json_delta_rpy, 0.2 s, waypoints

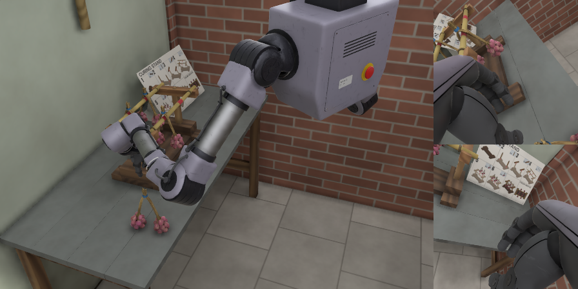R 480 -330 360, -1 2 -100, 100 9 -1, 30, tips 15 24 124, 22 69 125, 5 69 125, -13 70 122, -33 70 110. L 427 379 253, 0 0 -100, -60 80 0, 34, tips 15 -22 124, 23 -72 125, 5 -71 125, -13 -72 122, -33 -72 110. Base. Camera -647 854 1121, 67 -49 -56, -61 -79 -3

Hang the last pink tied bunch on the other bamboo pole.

{"right": {"position": {"x": 0.2, "y": 0.3, "z": 0.1}, "rotation": {"roll": 0.1, "pitch": -0.8, "yaw": 0.0}, "grip": 0.32, "thumb": {"thumb_x": 0.0, "thumb_y": 0.5, "thumb_z": 0.1}, "index": {"index_x": 0.1, "index_y": -0.1, "index_z": 0.0}, "middle": {"middle_x": 0.0, "middle_y": 0.1, "middle_z": 0.0}, "ring": {"ring_x": -0.3, "ring_y": 0.0, "ring_z": 0.0}, "little": {"little_x": 0.5, "little_y": -0.7, "little_z": -0.1}}, "left": {"position": {"x": -19.3, "y": 17.5, "z": -8.0}, "rotation": {"roll": 0.0, "pitch": 0.0, "yaw": 0.5}, "thumb": {"thumb_x": 0.1, "thumb_y": 0.0, "thumb_z": 0.0}, "index": {"index_x": 0.2, "index_y": -0.9, "index_z": -0.7}, "middle": {"middle_x": 0.0, "middle_y": -0.7, "middle_z": -0.6}, "ring": {"ring_x": 0.4, "ring_y": -0.1, "ring_z": 0.0}, "little": {"little_x": -0.2, "little_y": -0.1, "little_z": 0.0}}, "base": {"forward": 0.1, "left": 0.0, "turn_left": 0.0}}
